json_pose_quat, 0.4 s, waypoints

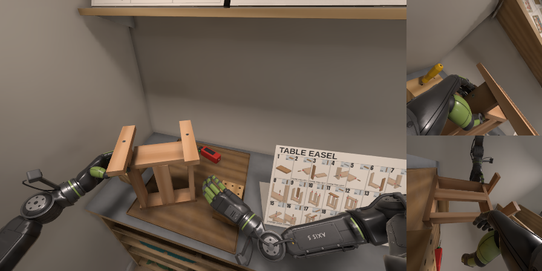R 430 -141 138, 95 -5 -30, 20 84 51, 72, tips 15 4 124, 21 91 125, 4 91 125, -13 90 121, -27 89 109. L 514 137 253, -1 -100 0, -100 1 -2, 53, tips 15 -14 124, 20 -82 125, 4 -82 126, -12 -82 122, -27 -77 109. Base. Head -13 38. Camera 107 -19 640, 77 -17 -61, -22 -98 0
{"right": {"position": [0.430, -0.141, 0.138], "rotation": [0.574, 0.243, 0.767, 0.151], "gripper": 0.072, "thumb": [0.015, 0.004, 0.124], "index": [0.021, 0.091, 0.125], "middle": [0.004, 0.091, 0.125], "ring": [-0.013, 0.090, 0.121], "little": [-0.027, 0.089, 0.109]}, "left": {"position": [0.514, 0.137, 0.253], "rotation": [0.496, 0.491, -0.507, 0.505], "gripper": 0.053, "thumb": [0.015, -0.014, 0.124], "index": [0.020, -0.082, 0.125], "middle": [0.004, -0.082, 0.126], "ring": [-0.012, -0.082, 0.122], "little": [-0.027, -0.077, 0.109]}, "base": [0.000, 0.000, 0.000], "head": [-0.222, 0.659]}

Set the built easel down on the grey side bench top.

{"right": {"position": [0.406, -0.075, 0.127], "rotation": [0.629, 0.158, 0.754, 0.108], "thumb": [0.015, 0.003, 0.124], "ring": [-0.012, 0.091, 0.121], "little": [-0.028, 0.093, 0.108]}, "left": {"position": [0.514, 0.138, 0.253], "rotation": [0.499, 0.494, -0.504, 0.503], "gripper": 0.038, "thumb": [0.020, -0.066, 0.104], "index": [0.020, -0.051, 0.117], "middle": [0.004, -0.064, 0.121], "ring": [-0.011, -0.075, 0.122]}}
